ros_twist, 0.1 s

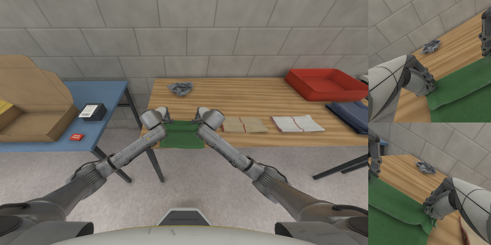R 649 -83 54, 21 15 -97, 98 1 22, 1, tips 17 40 134, 26 55 136, 8 61 138, -12 53 132. L 650 103 54, 21 -14 -97, -98 0 -22, 0, tips 17 -42 134, 25 -56 136, 7 -58 137, -11 -51 131. Base. Head 0 49. Camera 134 0 623, 66 0 -75, 0 -100 0

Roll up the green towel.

right_twist: {linear: {x: 0.025, y: 0.001, z: 0.018}, angular: {x: -0.01, y: -0.60, z: -0.10}}
right_gripper: {position: 0.000}
right_thumb: {thumb_x: 0.000, thumb_y: 0.000, thumb_z: 0.000}
right_index: {index_x: 0.000, index_y: 0.000, index_z: 0.000}
right_middle: {middle_x: 0.000, middle_y: 0.000, middle_z: 0.000}
right_ring: {ring_x: 0.000, ring_y: 0.000, ring_z: 0.000}
left_twist: {linear: {x: 0.022, y: 0.004, z: 0.021}, angular: {x: -0.06, y: -0.60, z: 0.11}}
left_gripper: {position: 0.000}
left_thumb: {thumb_x: 0.000, thumb_y: 0.000, thumb_z: 0.000}
left_index: {index_x: 0.000, index_y: 0.000, index_z: 0.000}
left_middle: {middle_x: 0.000, middle_y: 0.000, middle_z: 0.000}
left_ring: {ring_x: 0.000, ring_y: 0.000, ring_z: 0.000}
cmd_vel: {linear: {x: 0.000, y: 0.000}, angular: {z: 0.00}}
head: {pan: 0.00, tilt: 0.00}
